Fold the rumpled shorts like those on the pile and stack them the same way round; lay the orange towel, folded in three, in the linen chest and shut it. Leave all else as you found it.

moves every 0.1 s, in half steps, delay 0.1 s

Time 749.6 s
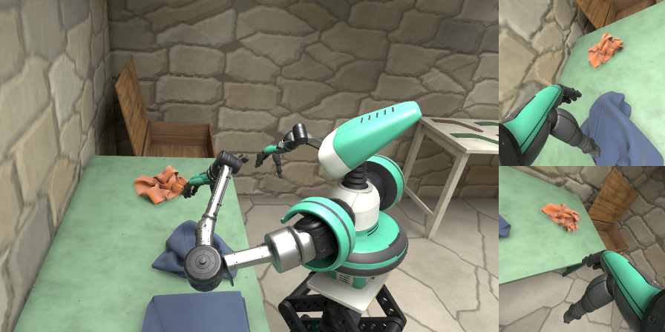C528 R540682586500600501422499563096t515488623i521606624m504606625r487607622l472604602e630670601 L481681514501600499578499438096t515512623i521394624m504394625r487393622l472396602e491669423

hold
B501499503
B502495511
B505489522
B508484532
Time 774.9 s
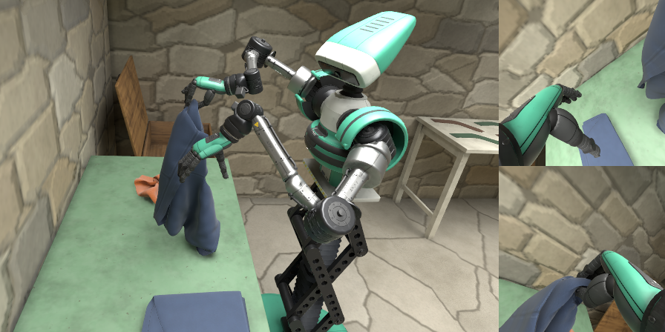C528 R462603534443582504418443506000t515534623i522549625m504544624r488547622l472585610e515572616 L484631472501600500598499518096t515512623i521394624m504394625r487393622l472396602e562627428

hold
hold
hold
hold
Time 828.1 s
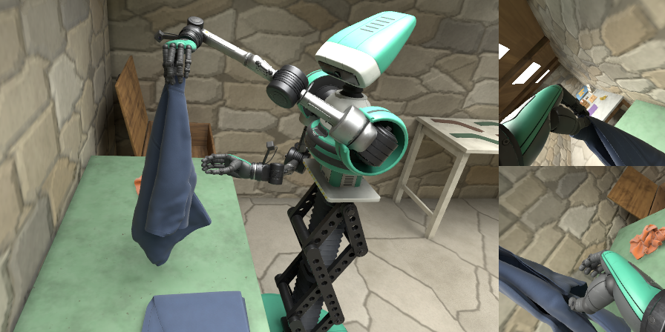C528 R484648517417500445445500583057t515511624i521583626m504583626r487584622l472585609e570673596 L456573492503581441521557579000t516463626i521449626m507451626r488453622l472451609e535573509

hold
R500500500
hold
hold
hold
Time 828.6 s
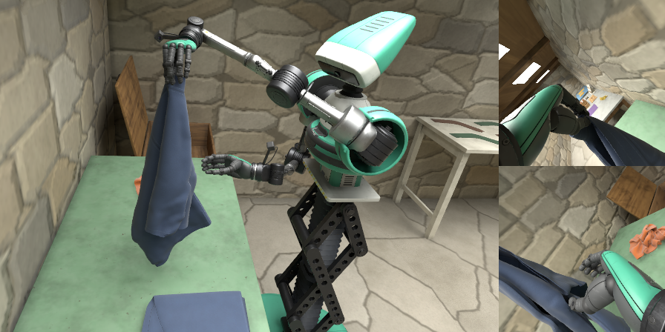C528 R484648517417500445445500583057t515511624i521583626m504583626r487584622l472585609e570673595 L456573493503581441521557579000t516463626i521449626m507451626r488453622l472451609e535573509

hold
hold
hold
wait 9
Re475498510
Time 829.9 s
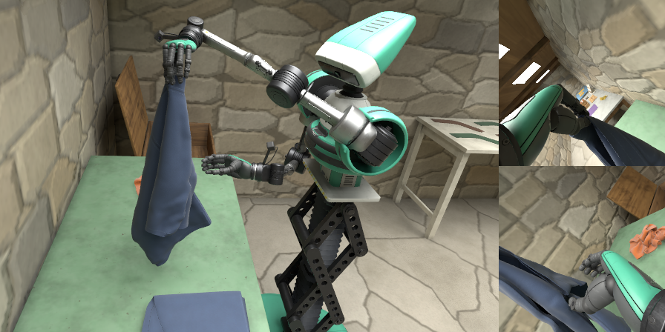C528 R484648517417500445445500583057t515511624i521583626m504583626r487584622l472585609e570673595 L456573493503581441521557579000t516463626i521449626m507451626r488453622l472451609e535573509

R502498499e444490522
Re430484525
Re427478524
Re427474522
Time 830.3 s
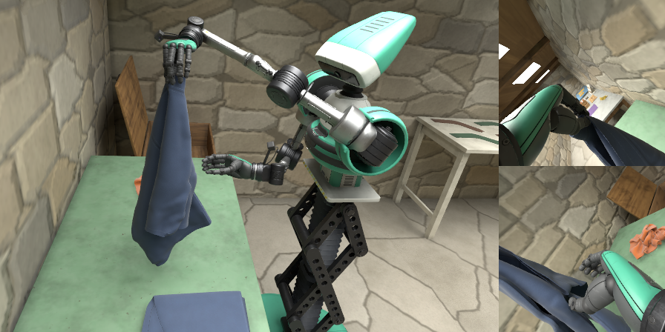C528 R485648517417500445445500583057t515511624i521583626m504583626r487584622l472585609e560672599 L456573493502581441521557579000t516463626i521449626m507451626r488453622l472451609e535573510

Re429470518
R502500499e436468513
R502502496500504500500e463482496
R501504492500510500500e496500476
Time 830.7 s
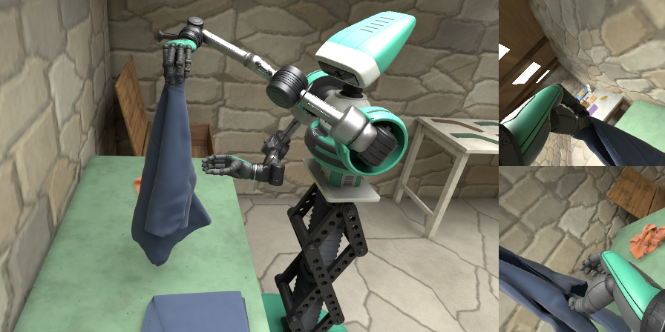C528 R484648517416499445445500584057t515511624i521583626m504583626r487584622l472585609e545665603 L456573493503581441522557579000t516463626i521449626m507451626r488453622l472451609e535574510

R500506486500516500500e512510458
R496508481500520500500
R493508480500524500500
R489508481500524500500
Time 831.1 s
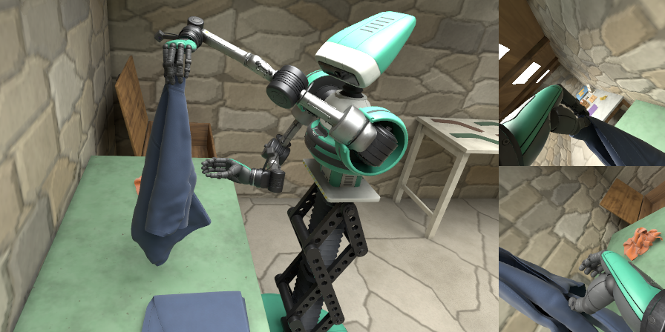C528 R484650514410499456456500590057t515511624i521583626m504583626r487584622l472585609e546666594 L456573493503581441521557579000t516463626i521449626m507451626r488453622l472451609e535574510

R485508481500524497500
R483506483500524497500
R482504485500524500500e488480440
R479502488500524500500e475472447
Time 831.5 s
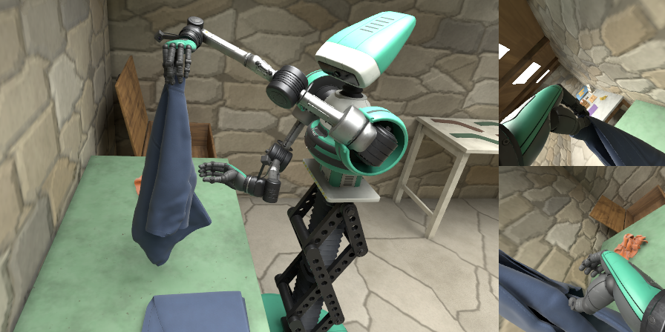C528 R479652511403500476476500597057t515511624i521583626m504583626r487584622l472585609e545664578 L456573493503581441522557579000t516463626i521449626m507451626r488453622l472451609e535573510

R473500490500518500500e470470457
R467500491500510500500
R463498492499504498500
R459498494e505496479
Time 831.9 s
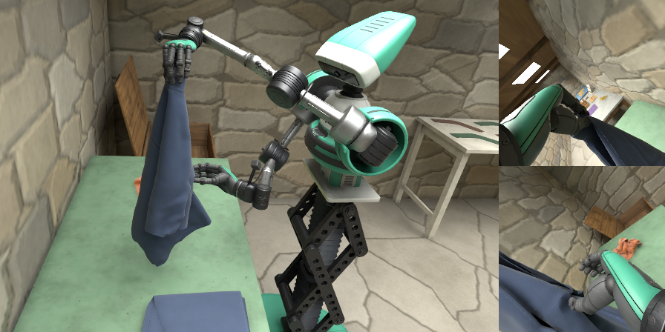C528 R472652509401500486486500599057t515511624i521583626m504583626r487584622l472585609e541659570 L456573493503581441521557579000t516463626i521449626m507451626r488453622l472451609e535573510

R459496494e514500478
R462494495e512498479
R464488494
R464484494
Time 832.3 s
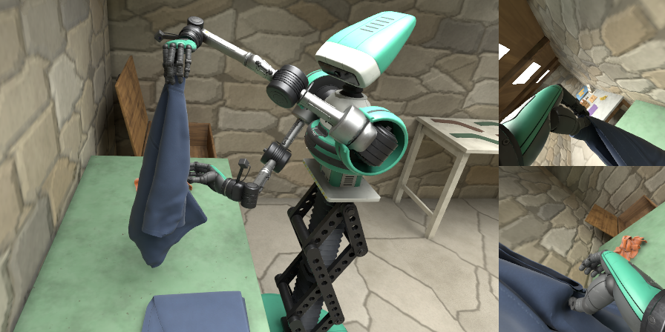C528 R463650508401500486486501599057t515511624i521583626m504583626r487584622l472585609e543658566 L456573493502581441521557579000t516463626i521449626m507451626r488453622l472451609e535573509

R471480496
R482482498e479484498
R492488499e483490500
hold
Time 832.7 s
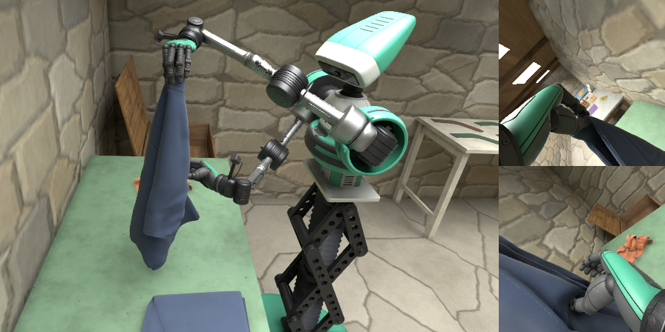C528 R459647507401500486486501599057t515511624i521583626m504583626r487584622l472585609e540655565 L456573493503581441521557579000t516463626i521449626m507451626r488453622l472451609e535573509

hold
hold
hold
hold
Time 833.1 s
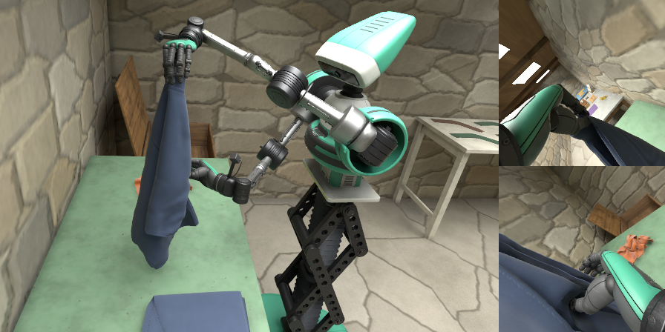C528 R458647507401500486486501599057t515511624i521583626m504583626r487584622l472585609e539655565 L456573493503581441521557579000t516463626i521449626m507451626r488453622l472451609e535574510

hold
hold
hold
hold
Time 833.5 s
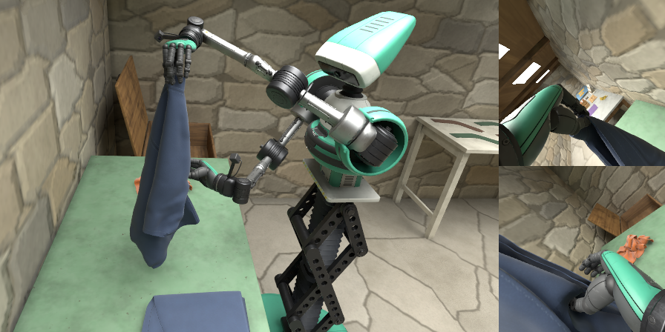C528 R458647507401500486486501599057t515511624i521583626m504583626r487584622l472585609e539655565 L456573493503581441521557579000t516463626i521449626m507451626r488453622l472451609e535574510

hold
hold
hold
hold
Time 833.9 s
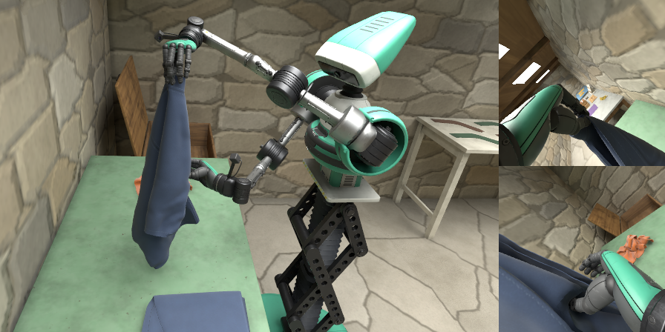C528 R458647507401500486486501599057t515511624i521583626m504583626r487584622l472585609e539655565 L456573493503581441521557579000t516463626i521449626m507451626r488453622l472451609e535574510

hold
hold
hold
hold
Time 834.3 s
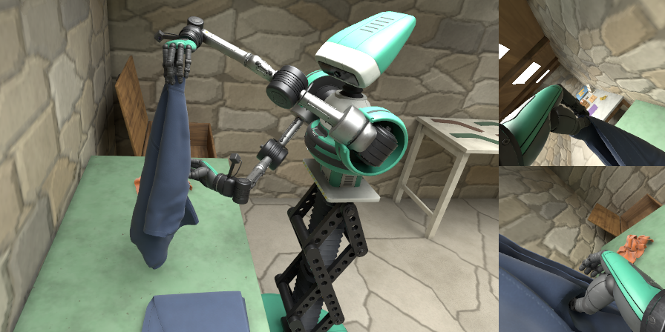C528 R458647507401500486486501599057t515511624i521583626m504583626r487584622l472585609e539655565 L456573493503581441521557579000t516463626i521449626m507451626r488453622l472451609e535574510

hold
hold
hold
hold
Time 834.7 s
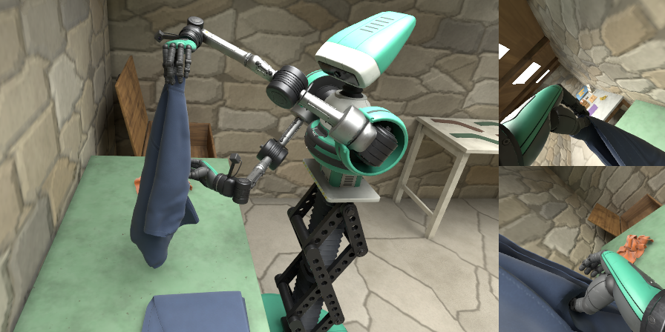C528 R458647507401500486486501599057t515511624i521583626m504583626r487584622l472585609e539655565 L456573493503581441521557579000t516463626i521449626m507451626r488453622l472451609e535574510

hold
hold
hold
hold
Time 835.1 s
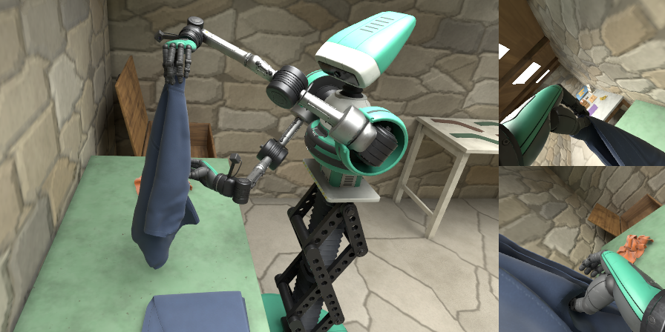C528 R458647507401500486486501599057t515511624i521583626m504583626r487584622l472585609e539655565 L456573493503581441521557579000t516463626i521449626m507451626r488453622l472451609e535574510

hold
hold
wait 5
R507506503
R512514504501502502500e516512501
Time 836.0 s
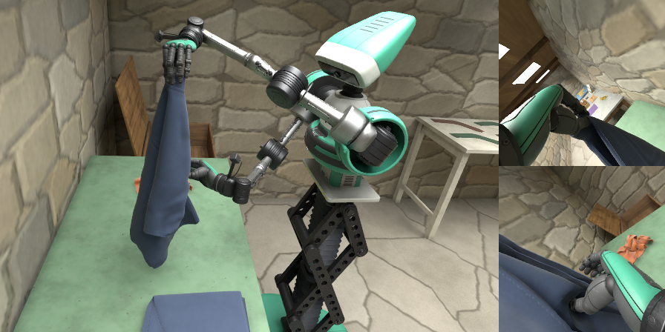C528 R458647507401500486486501599057t515511624i521583626m504583626r487584622l472585609e539655565 L456573493503581441521557579000t516463626i521449626m507451626r488453622l472451609e535574510

R522520507e527518500 Le499498496
R529524507e531522505
R533522509500500497500e520518515
R535520512e504514524
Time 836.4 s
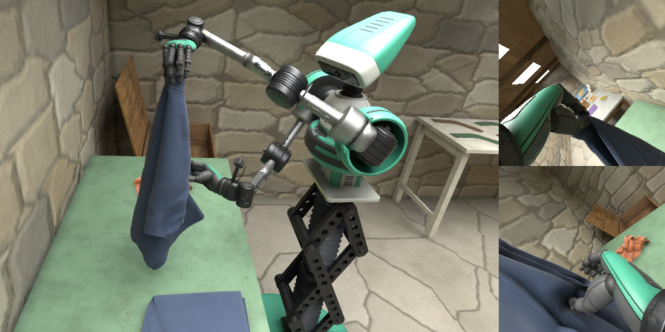C528 R462651508401500486486500599057t515511624i521583626m504583626r487584622l472585609e544658566 L456573493503581441521557579000t516463626i521449626m507451626r488453622l472451609e535574510

R535516515500498497500e495508528
R535516515501498494500e493506529
R536514514e490504527
R536512514500500497500e488504525
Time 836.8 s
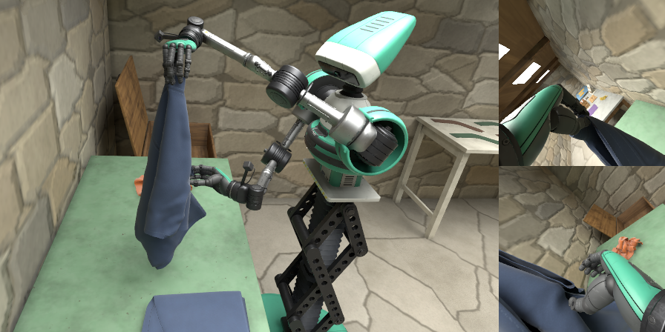C528 R470655511401503485485500599057t515511624i521583626m504583626r487584622l472585609e544661571 L456573493503581441521557579000t516463626i521449626m507451626r488453622l472451609e535573509

R529506514500500497500e491504521
R521502509e493500515
R511500505
hold
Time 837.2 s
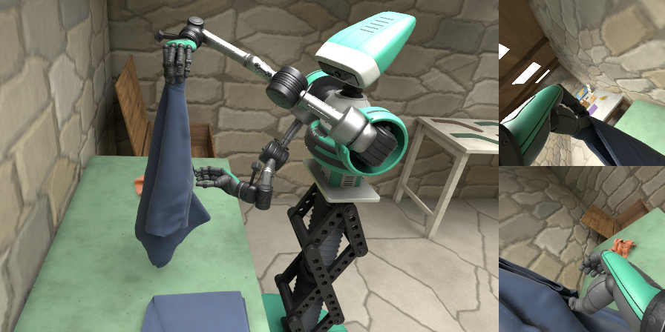C528 R477657514401505485485500599057t515511624i521583626m504583626r487584622l472585609e542661576 L456573493503581441522557579000t516463626i521449626m507451626r488453622l472451609e535574510

R500500500
hold
hold
hold
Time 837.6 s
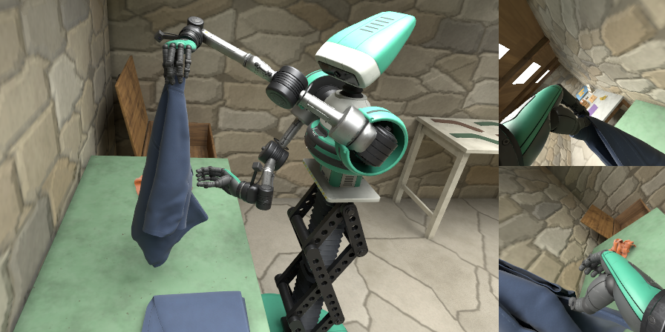C528 R477657514401505485485500599057t515511624i521583626m504583626r487584622l472585609e542661576 L456573493503581441521557579000t516463626i521449626m507451626r488453622l472451609e535574510

hold
hold
hold
hold
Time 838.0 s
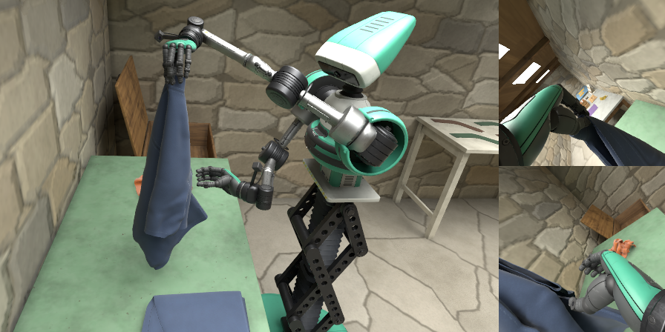C528 R477657514401505485485500599057t515511624i521583626m504583626r487584622l472585609e542661576 L456573493503581441521557579000t516463626i521449626m507451626r488453622l472451609e535574510

hold
hold
hold
hold
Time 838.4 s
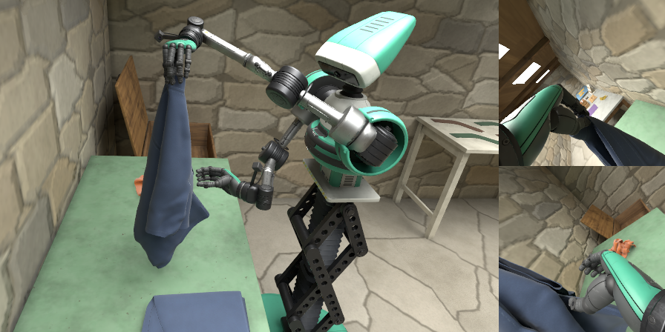C528 R477657514401505485485500599057t515511624i521583626m504583626r487584622l472585609e542661576 L456573493503581441521557579000t516463626i521449626m507451626r488453622l472451609e535574510

hold
hold
hold
hold
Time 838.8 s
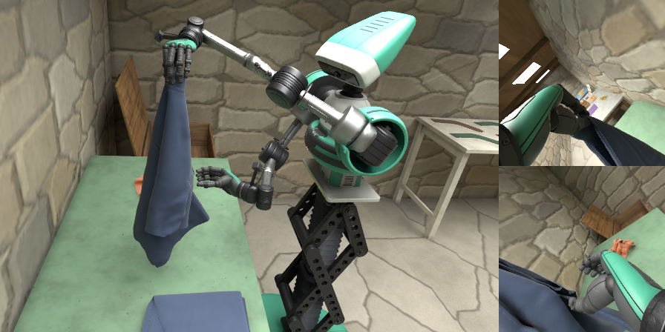C528 R477657514401505485485500599057t515511624i521583626m504583626r487584622l472585609e542661576 L456573493503581441521557579000t516463626i521449626m507451626r488453622l472451609e535574510

hold
hold
hold
hold
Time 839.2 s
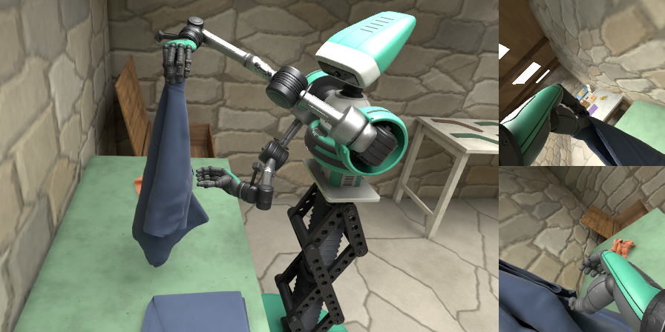C528 R477657514401505485485500599057t515511624i521583626m504583626r487584622l472585609e542661576 L456573493503581441521557579000t516463626i521449626m507451626r488453622l472451609e535574510

hold
hold
hold
hold
